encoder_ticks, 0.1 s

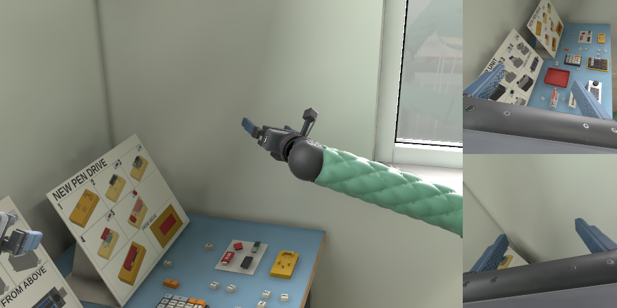R joints -25 22 27 123 -53 -51 -88, 481 -737 329, 50 -86 8, -81 -50 -31, 110. L joints 33 24 -28 112 -107 73 -51, 748 6 440, 22 -84 -50, -93 -3 -35, 110. Torso joints 926. Camera 367 509 727, 15 -92 -35, -99 -15 -3
1762,2299,2355,3445,1449,1471,1049,110,2425,2323,1732,3327,829,2877,1464,110,926

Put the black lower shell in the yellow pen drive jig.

1782,2298,2326,3437,1547,1338,1017,110,2425,2323,1732,3327,829,2877,1464,110,926
